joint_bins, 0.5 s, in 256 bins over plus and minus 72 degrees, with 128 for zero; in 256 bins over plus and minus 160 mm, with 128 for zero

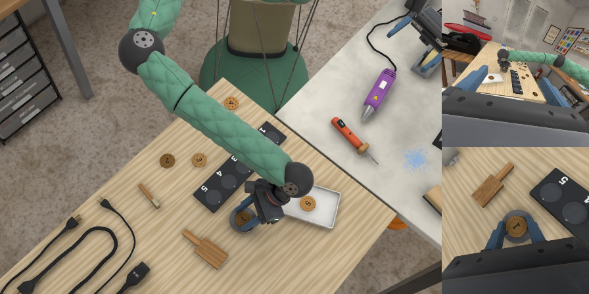R joints 93 16 -102 76 -115 101 129, 947 -70 31, 24 -55 -80, -94 -34 -5, 44. L joints 58 98 -50 140 -39 7 -35, 574 313 311, 66 -75 -7, -74 -66 13, 110. Torso joints 576. Camera 1356 -144 1324, -43 0 -90, -5 100 3

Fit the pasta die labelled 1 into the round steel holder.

128 127 127 126 129 131 125 80 128 128 128 128 128 128 128 255 128
